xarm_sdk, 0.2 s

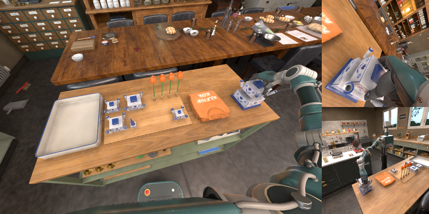R 596 -635 138, 12 -28 -95, 98 21 5, 96, tips 14 -9 123, 21 107 123, 4 104 126, -13 104 122, -28 101 104. Base. Camera 127 -13 641, 59 -4 -81, -7 -100 -1
arm.set_servo_cartesian([596.1, -635.5, 138.1, 176.7, 17.6, 101.3])
arm.set_gripper_position(850)
arm.move_thumb(14.5, -9.1, 123.4)
arm.move_index(20.9, 107.1, 122.5)
arm.move_middle(3.9, 103.7, 125.7)
arm.move_ring(-12.6, 103.9, 121.9)
arm.move_little(-27.8, 101.3, 103.8)
base.move(0.0, 0.0, 0.0)

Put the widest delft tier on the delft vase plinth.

arm.set_servo_cartesian([594.1, -633.6, 127.4, 176.3, 17.6, 101.6])
arm.set_gripper_position(750)
arm.move_thumb(13.8, 14.4, 126.4)
arm.move_index(20.9, 94.2, 125.9)
arm.move_middle(4.0, 94.0, 126.0)
arm.move_ring(-12.5, 97.5, 123.2)
arm.move_little(-27.7, 101.7, 104.4)
base.move(0.1, -0.2, 0.0)
